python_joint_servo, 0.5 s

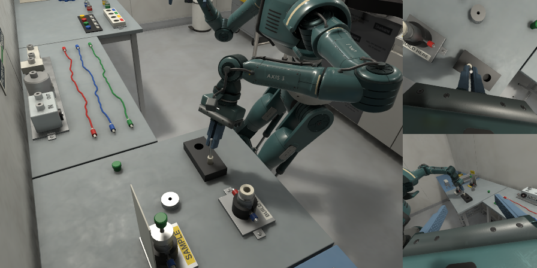R joints 32 24 -1 120 -80 83 -30, 403 -93 307, 11 98 -17, 99 -10 4, 110. L joints 61 93 -67 126 70 -80 -101, 362 434 102, 23 21 -95, 68 -73 0, 7. Torso joints 399. Base. Camera 453 1041 650, -8 -76 -65, -100 8 2
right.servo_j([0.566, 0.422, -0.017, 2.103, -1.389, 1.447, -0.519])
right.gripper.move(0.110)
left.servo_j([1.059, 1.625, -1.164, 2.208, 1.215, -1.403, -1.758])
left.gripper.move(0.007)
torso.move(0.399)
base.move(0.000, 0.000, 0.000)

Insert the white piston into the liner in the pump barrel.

left.servo_j([1.131, 1.677, -1.062, 2.196, 1.343, -1.516, -1.839])
left.gripper.move(0.000)
